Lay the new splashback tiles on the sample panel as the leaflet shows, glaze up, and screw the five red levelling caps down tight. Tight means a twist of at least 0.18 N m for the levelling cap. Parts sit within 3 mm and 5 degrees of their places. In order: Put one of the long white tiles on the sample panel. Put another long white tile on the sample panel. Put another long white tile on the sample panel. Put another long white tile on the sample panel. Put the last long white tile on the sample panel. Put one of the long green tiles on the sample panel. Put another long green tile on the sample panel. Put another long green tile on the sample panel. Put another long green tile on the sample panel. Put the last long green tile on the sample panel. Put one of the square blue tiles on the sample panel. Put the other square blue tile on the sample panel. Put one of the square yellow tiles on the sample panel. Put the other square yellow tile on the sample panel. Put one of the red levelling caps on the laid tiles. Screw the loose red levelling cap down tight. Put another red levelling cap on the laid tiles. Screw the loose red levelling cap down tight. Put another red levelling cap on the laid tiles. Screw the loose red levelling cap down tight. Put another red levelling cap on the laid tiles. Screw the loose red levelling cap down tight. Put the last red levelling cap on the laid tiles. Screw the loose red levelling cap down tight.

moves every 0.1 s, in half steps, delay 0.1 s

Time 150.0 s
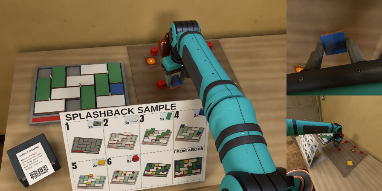C553 R534699416503600502408503461049

R318498522502512501500
R319498520502512501500
R319498520502512501500
R318498521502510501500
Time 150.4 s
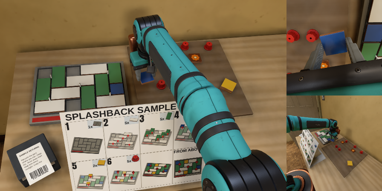C553 R506699420504600503406504467049

R319498522503510499500
R320498523503510499500
R321498523503510499500
R320498521502510501500
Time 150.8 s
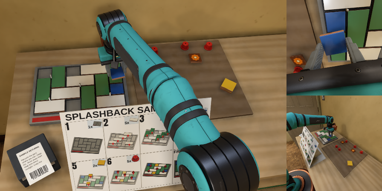C553 R479699424505600503404506472049

R319500521502510501500
R320500521502510501500
R321500522502510500500
R322500522502512500500
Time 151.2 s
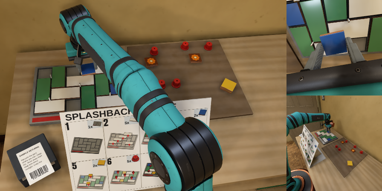C553 R451699427506600504403506477049

R327504522500510500500
R336510520500510498500
R360522515500508498500
R390530512502508500500
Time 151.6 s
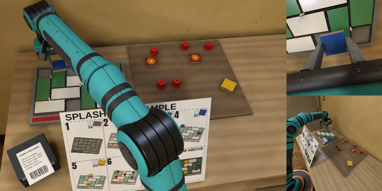C553 R424700431507600504402508483049

R430532508
R459530503
R484520502
R494510499500500500500
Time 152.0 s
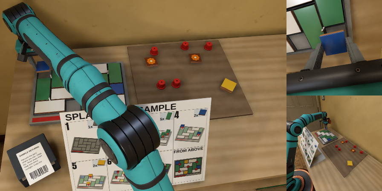C553 R412705432507600505401508485049

R500502500
hold
hold
hold
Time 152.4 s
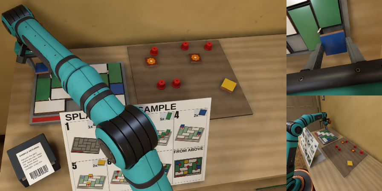C553 R412706432507600505401508485049

R502496498
hold
R504496499
R506494499
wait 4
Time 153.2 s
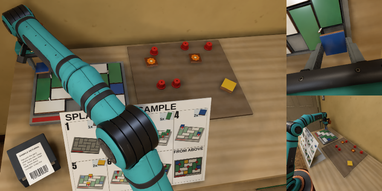C553 R412706432507600505401508485049

R502508498
R502518498
R502528500
R504530501
R504528501
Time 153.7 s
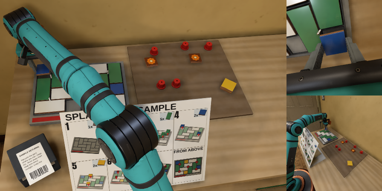C553 R412710432507600504401508485049

R502522498
R501514496
R501506496498500500500
R501502496496500499500
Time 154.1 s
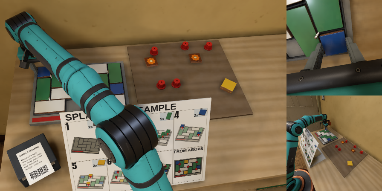C553 R412713432507600504401508485049

R500500498494500499500
R502500498494500499500
hold
hold
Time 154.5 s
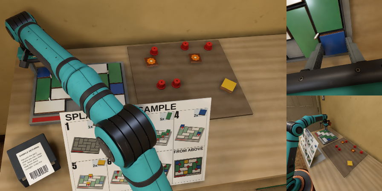C553 R412714432508600501401508485049

hold
R502498498500500500514
R502498498500500500508
hold
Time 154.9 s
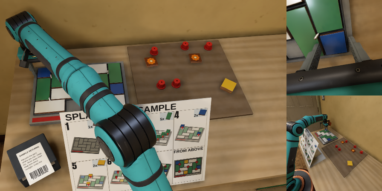C553 R412714432508600501401508485062

hold
R502494500
R502486500
R502474498
R506450499
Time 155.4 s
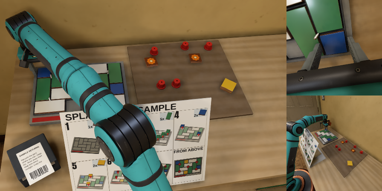C553 R412713432508600501401508485057

R518428499500498500500
R557422499500492502500
R600430495500486502500
R641448495500482502500
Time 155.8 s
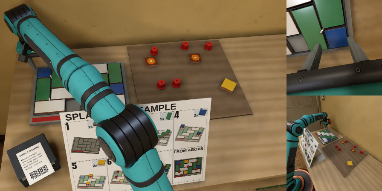C553 R416704432508600501402508483057

R664468492500480502500
R677484492500478502500
R683492492500476502500
R685494492499476502500
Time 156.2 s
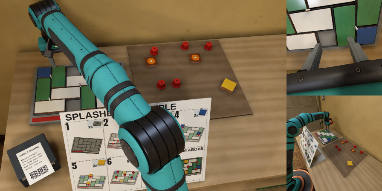C553 R440699431506600502404506472057

R684496493499476502500
R684496493499476502500
R684496493500476500500
R683496492500476500500
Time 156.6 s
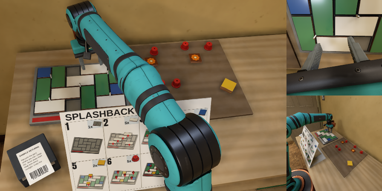C553 R468699431504600502408505460057

R684496491500476500500
R682498492499476502500
R684498492499476502500
R682498492499476502500
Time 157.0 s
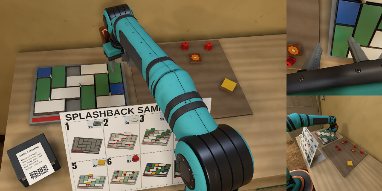C553 R497699430503600502414504449057

R684498492500476500500
R683498492500476500500
R683496491500476500500
R683496491498476499500
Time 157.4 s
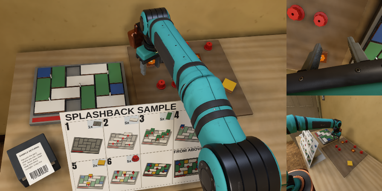C553 R525699429501600502422502438057

R683496492498476499500
R682498492498476499500
R682498492497476500500
R682498493499476501500
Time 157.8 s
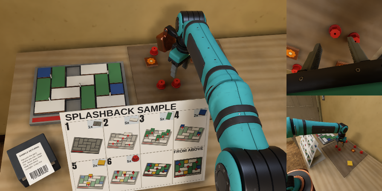C553 R553699428501600501430502428057

R683498493499476501500
R678502493500476500500
R668506493499478498500
R645516494499480498500
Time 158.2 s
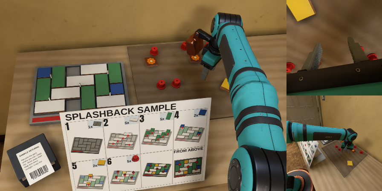C553 R580699427499600501440500420057

R617526494499484498500
R580532496
R546530497
R522520498
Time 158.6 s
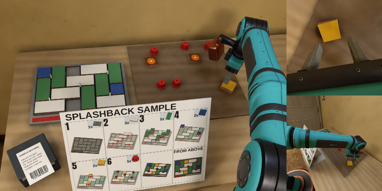C553 R598703426499600500447500415057

hold
hold
hold
R499498498
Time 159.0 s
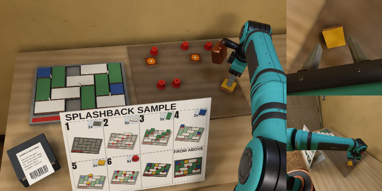C553 R600706426500600500447500415057

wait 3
R496498498
hold
hold
R496496498
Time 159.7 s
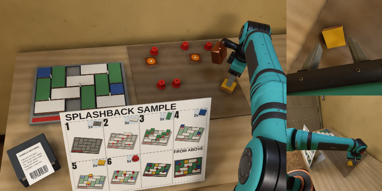C553 R600706426500600500447500415057

hold
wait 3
R499506498500498500500
R501516497
R501526497
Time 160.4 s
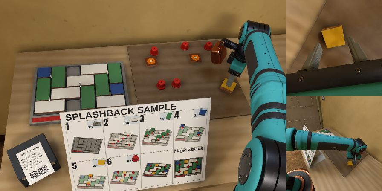C553 R600706426500600500447500415057

R501532497
R499532498
R499528498
R499520498
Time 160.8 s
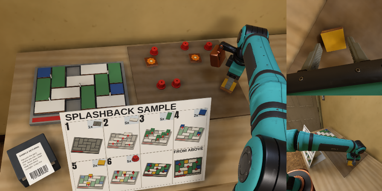C553 R600711426500600500448500415057

R498512497
hold
hold
hold
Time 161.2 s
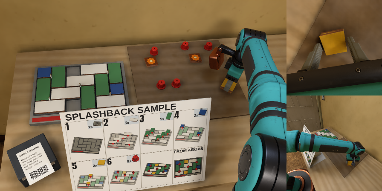C553 R600714426500600500448500415057

R499498498500500500483
hold
hold
hold
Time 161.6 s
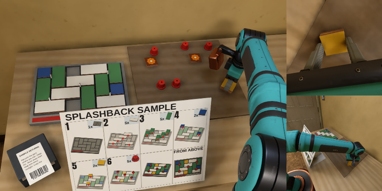C553 R600714426500600500448500415049

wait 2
R499484498
R499468498
R499448498
R499434498
R499436498
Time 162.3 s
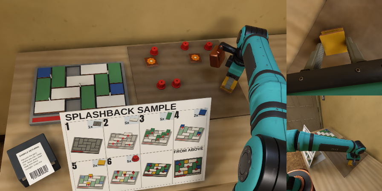C553 R600708426500600500448500415049

R500446496
R499464498
R499478498
R499490498
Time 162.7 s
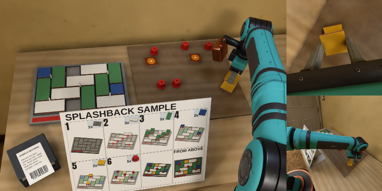C553 R600702426500600500448500415049

hold
hold
R491492496500498500500
R480488494502496499500
R453484489502494499500
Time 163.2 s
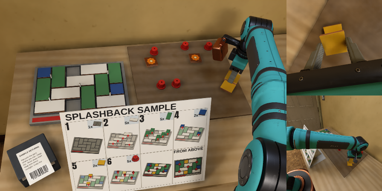C553 R599701426500600500448500414049

R427484483502490499500
R392488475502486499500
R366490471503482501500
R342492466503480501500
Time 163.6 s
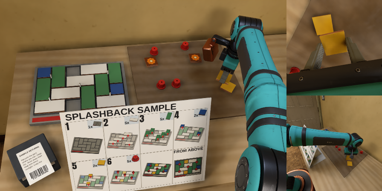C553 R585699423501600501454501411049

R330494462503478501500
R322496462503478501500
R320498460501476502500
R319496460502476504500
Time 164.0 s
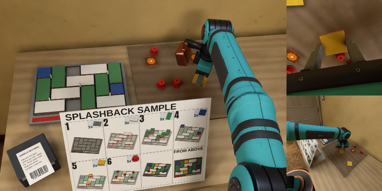C553 R559699418501600502465502406049

R318498460501476504500
R318496460503476503500
R317496462503476503500
R317496460503476503500
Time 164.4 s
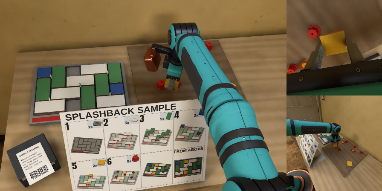C553 R531699412500600503477503403049

R318498461503478503500
R318498459502476502500
R319498460502476502500
R317498461502476502500
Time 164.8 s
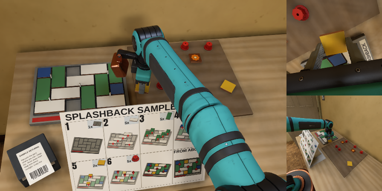C553 R503699406499600505489505401049

R317498461502476504500
R319498461502476504500
R320498462502476504500
R324502462502478504500
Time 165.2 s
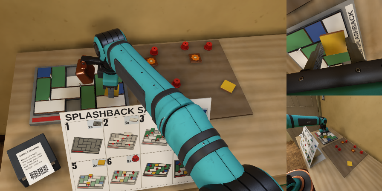C553 R476699401498600506502506400049

R333508465502478504500
R355520469500482502500
R384530475500486502500
R421534484500490502500
